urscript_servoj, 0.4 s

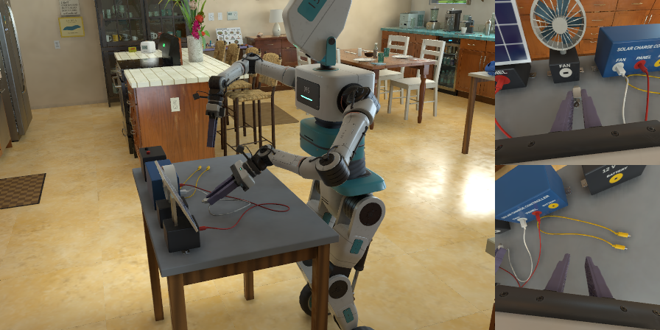R joints 114 62 -116 112 -82 62 72, 477 -242 149, 23 24 -94, -38 -87 -31, 33. L joints 54 39 -83 113 5 -67 -94, 567 107 56, 81 -13 -57, -8 -99 12, 17. Torso joints 374. Base. Camera 897 1615 736, -28 -90 -34, -95 31 -3
servoj([1.9856, 1.0829, -2.0290, 1.9532, -1.4251, 1.0851, 1.2494]) # right
rq_move(189) # right
servoj([0.9460, 0.6869, -1.4406, 1.9801, 0.0934, -1.1645, -1.6428]) # left
rq_move(221) # left
set_torso([0.374])
set_base([0.000, 0.000, 0.0000])

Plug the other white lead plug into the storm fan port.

servoj([0.9855, 0.5964, -1.4549, 1.8228, 0.0982, -1.2352, -1.6952]) # left
rq_move(255) # left
set_base([0.000, 0.000, -0.0001])
